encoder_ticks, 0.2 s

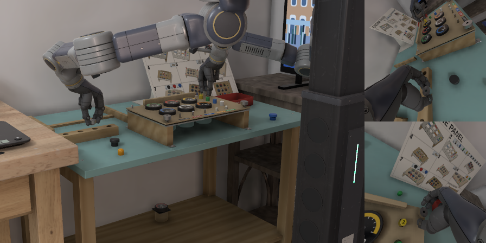R joints 33 57 -75 89 22 -86 64, 578 -158 93, 0 0 -100, 95 -32 0, 33, tips 15 23 125, 24 71 126, 6 71 125, -10 41 66, -21 39 59. L joints 62 77 -95 64 116 -66 -74, 528 335 72, -1 0 -100, -41 91 0, 19, tips 15 -29 124, 23 -62 125, 6 -63 125, -9 -40 61, -20 -39 55. Torso joints 574. Base. Camera -844 1020 500, 77 -58 -27, -60 -80 1
2423,2698,1199,3060,2301,1068,2774,33,15,23,125,24,71,126,6,71,125,-10,41,66,-21,39,59,2756,2927,969,2773,3372,1294,1211,19,15,-29,124,23,-62,125,6,-63,125,-9,-40,61,-20,-39,55,574,0,0,2048

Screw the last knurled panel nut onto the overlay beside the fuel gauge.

2423,2697,1198,3059,2299,1070,2775,33,15,23,125,24,71,126,6,71,125,-10,41,66,-21,39,60,2762,2951,950,2866,3331,1393,1383,4,15,-37,122,24,-60,124,6,-59,124,-10,-40,58,-21,-39,53,575,0,0,2048
